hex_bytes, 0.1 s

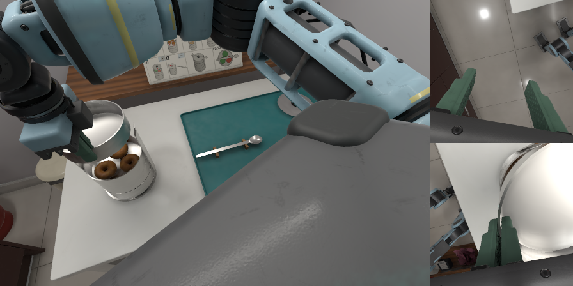R -247 314 202, -1 100 0, -32 0 95, 3. L -430 250 -80, 0 100 0, 99 0 -15, 62. Base. Head -39 54. Camera 567, 0 81 59, 100 0 0

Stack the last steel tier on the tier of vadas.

7FF7FF8CA800800800FFF8008008008008008006E9800800800800800
